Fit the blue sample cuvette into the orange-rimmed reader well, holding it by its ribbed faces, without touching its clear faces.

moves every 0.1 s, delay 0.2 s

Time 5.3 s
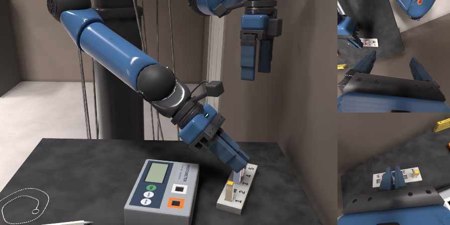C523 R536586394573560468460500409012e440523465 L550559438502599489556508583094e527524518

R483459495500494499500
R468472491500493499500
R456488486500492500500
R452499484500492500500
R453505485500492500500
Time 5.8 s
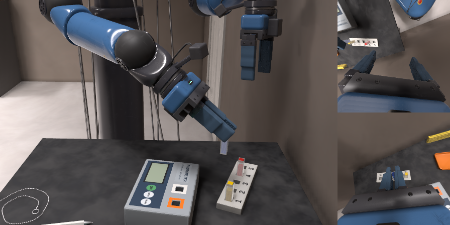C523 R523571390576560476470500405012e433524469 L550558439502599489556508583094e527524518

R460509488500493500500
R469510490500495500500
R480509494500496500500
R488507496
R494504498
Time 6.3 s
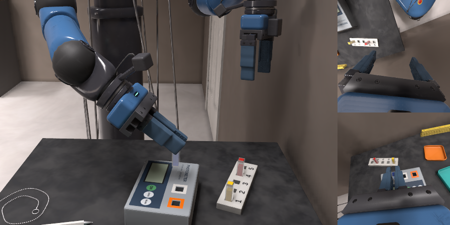C523 R504575384579560485481500402012e432524467 L550558439502599489556508583094e527524518

hold
hold
hold
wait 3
R501500493
R503500484500499500500
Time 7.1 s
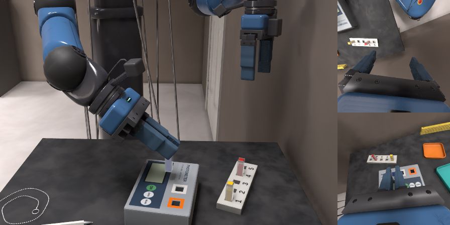C523 R503576384579560485481500402012e432524467 L550558439502599489556508583094e527524518

R505501475
R506504470500499501500
R505506472500499501500
R503508479
R502508488
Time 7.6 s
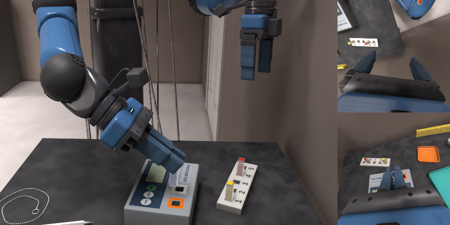C523 R505578371579560487483500401012e436521453 L550558438502599489556508583094e527524518

R501505494
R500503498
hold
hold
hold
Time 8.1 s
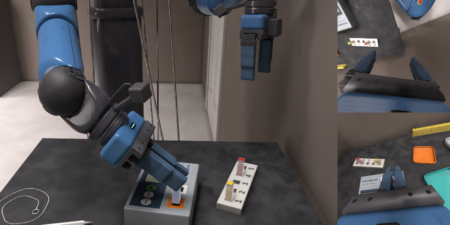C523 R506581367579560486483500401012e437519448 L550558439502599489556508583094e527524518

hold
R500501501
R500503501
R500503500
R500503500
R500503500
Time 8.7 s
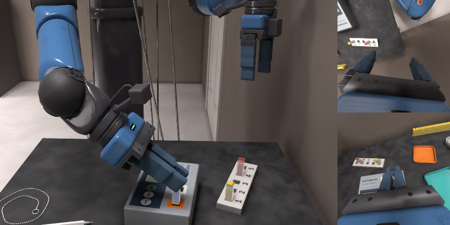C523 R506582367579560486483500401012e437519447 L550558439502599489556508583094e527524518

R500505501
R500506500
R500508500
R501506500
R501505500
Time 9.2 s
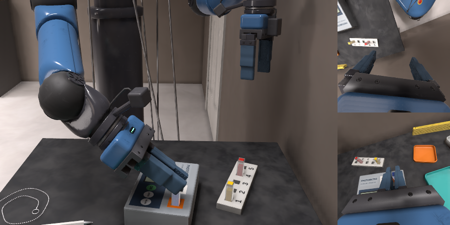C523 R506584367579560486483500401012e438519446 L550558439502599489556508583094e527524518

R500504500
R500504500
R500504500
R500504500
R500505500
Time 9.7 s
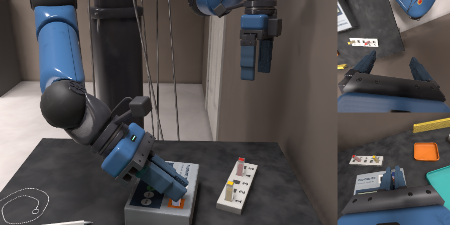C523 R506586367579560486483500401012e438518445 L550558439502599489556508583094e527524518

hold
R500501500
hold
hold
hold
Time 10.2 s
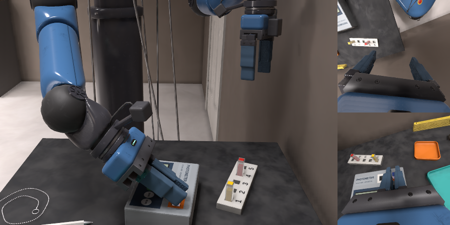C523 R506588367579560486483500401012e438518444 L550558439502599489556508583094e527524518

R500501500500500500523
hold
hold
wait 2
R500499500
hold
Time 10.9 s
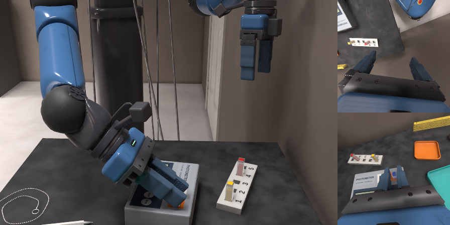C523 R506588367579560486483500401034e438518444 L550558439502599489556508583094e527524518

hold
R499498501
R498495501
R494489501
R490482501
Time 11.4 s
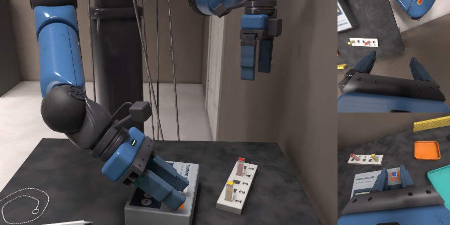C523 R505588368579560486483500401035e438518445 L550558439502599489556508583094e527524518

R485475503
R479470504
R476468504
R474470504
R478476504
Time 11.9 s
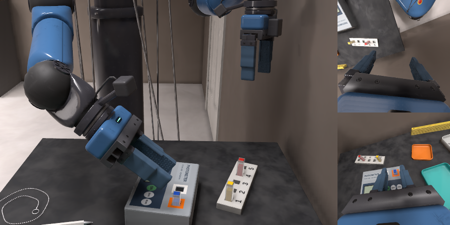C523 R497575369578560486483500401035e433521454 L550558439502599489556508583094e527524518

R485485503
R492492501
R497497500
hold
hold
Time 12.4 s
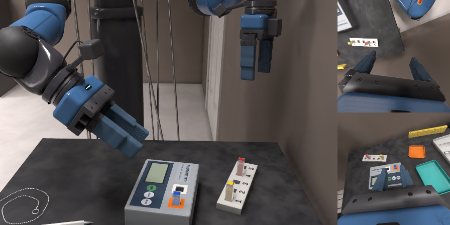C523 R488566370579560486483500401035e431522457 L550558439502599489556508583094e527524518

R500499500
hold
hold
hold
hold
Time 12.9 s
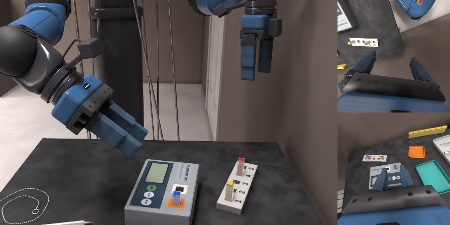C523 R488566370579560486483500401035e431522457 L550558439502599489556508583094e527524518

hold
hold
hold
hold
hold
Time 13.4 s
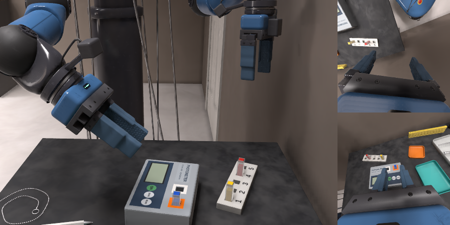C523 R488566370579560486483500401035e431522457 L550558439502599489556508583094e527524518

done
